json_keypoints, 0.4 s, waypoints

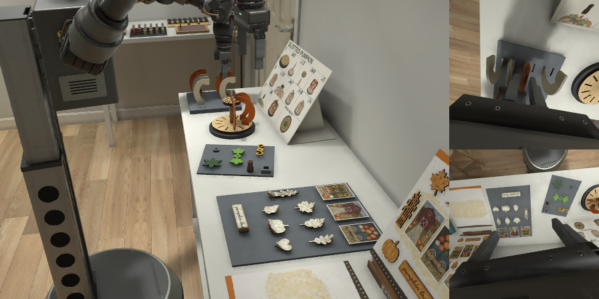R 453 -357 442, 0 0 -100, 0 100 0, 110. L 615 409 118, 0 0 -100, -14 -99 0, 20. Base. Camera 81 -1386 783, 25 84 -48, 96 -29 -2
{"right": {"points": [453.6, -357.4, 562.4, 453.5, -422.4, 442.4, 453.5, -292.4, 442.4]}, "left": {"points": [614.8, 409.4, 237.9, 611.7, 388.9, 118.0, 617.5, 428.9, 117.8]}, "base": [0.0, 0.0, 0.000]}

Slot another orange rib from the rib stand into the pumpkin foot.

{"right": {"points": [453.4, -357.6, 562.4, 453.3, -422.6, 442.4, 453.3, -292.6, 442.4]}, "left": {"points": [614.5, 409.3, 237.4, 613.0, 398.7, 117.5, 616.0, 418.9, 117.4]}}
